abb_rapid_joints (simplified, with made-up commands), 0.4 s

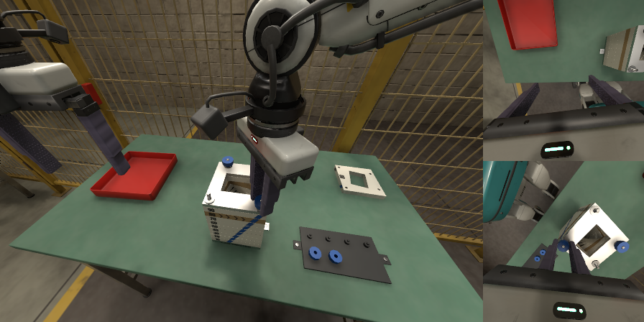R joints 147 12 -123 109 -37 66 133, 343 -34 205, 0 0 -100, 91 42 0, 29. L joints 129 62 -98 109 -63 109 -131, 373 301 266, 0 0 -100, -1 -100 0, 128. Torso joints 345. Base. Head 1 41. Camera 154 2 472, 76 1 -65, 2 -100 0
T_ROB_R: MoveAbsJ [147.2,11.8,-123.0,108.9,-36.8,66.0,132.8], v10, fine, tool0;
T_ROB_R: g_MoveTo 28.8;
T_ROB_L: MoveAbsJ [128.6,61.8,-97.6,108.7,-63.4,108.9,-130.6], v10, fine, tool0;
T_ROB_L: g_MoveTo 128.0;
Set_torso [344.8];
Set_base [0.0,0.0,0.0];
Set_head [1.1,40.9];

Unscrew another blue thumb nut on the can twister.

T_ROB_R: MoveAbsJ [137.5,16.7,-112.6,108.9,-47.5,73.3,87.9], v150, fine, tool0;
T_ROB_R: g_MoveTo 15.4;
T_ROB_L: MoveAbsJ [128.6,61.7,-97.6,108.5,-63.4,108.9,-130.6], v10, fine, tool0;
